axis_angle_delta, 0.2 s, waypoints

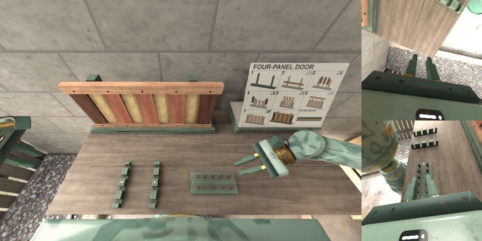R 285 -215 151, -14 81 -57, 98 17 0, 23. L 282 440 248, 0 1 -100, -98 -20 0, 23. Base. Head 0 51. Camera 143 0 604, 62 0 -78, 0 -100 0

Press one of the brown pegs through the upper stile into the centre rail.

right position: -0.1 0.1 -3.4; rotation: -0.33 0.91 0.26 0.1
left position: 0.0 0.0 0.0
base: 0.0 0.0 0.0
head: -0.2 -0.1
